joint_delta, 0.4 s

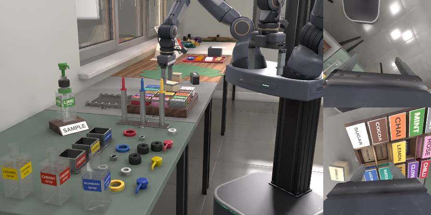R joints 46 35 33 111 -56 47 80, 407 -336 116, 0 0 -100, 83 56 0, 71. L joints -4 16 -2 109 -23 58 15, 409 238 259, 0 0 -100, 0 100 0, 110. Torso joints 529. Base. Camera 1390 1040 495, -54 -79 -29, -82 57 0

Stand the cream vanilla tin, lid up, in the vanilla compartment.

R702413491544561427386500 L500502500500499498501500 T501 B500500500
